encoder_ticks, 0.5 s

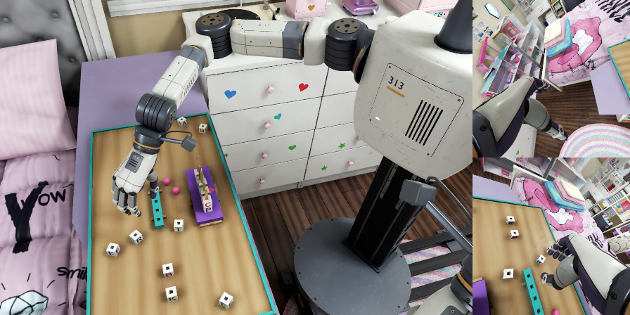R joints 78 61 -84 94 73 -50 19, 621 -312 870, 1 0 -100, 95 31 0, 42, tips 15 18 124, 21 75 126, 4 75 125, -13 76 122, -27 78 109. L joints 85 49 -54 105 65 -98 45, 575 244 1094, 0 0 -100, -100 0 0, 96, tips 15 12 123, 21 -106 124, 4 -106 125, -13 -107 122, -28 -104 102. Torso joints 626. Base. Camera 779 212 1546, -45 -53 -72, -77 64 1
2936,2748,1087,3119,2874,1483,2262,42,15,18,124,21,75,126,4,75,125,-13,76,122,-27,78,109,3015,2611,1433,3243,2791,934,2565,96,15,12,123,21,-106,124,4,-106,125,-13,-107,122,-28,-104,102,626,0,0,2048

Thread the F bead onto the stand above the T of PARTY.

2885,2508,1167,2649,3167,1468,1668,42,15,18,124,21,76,126,4,75,125,-12,75,121,-28,77,109,3015,2611,1434,3245,2792,934,2566,96,15,12,123,21,-106,124,4,-106,125,-13,-107,122,-28,-104,102,626,0,0,2048
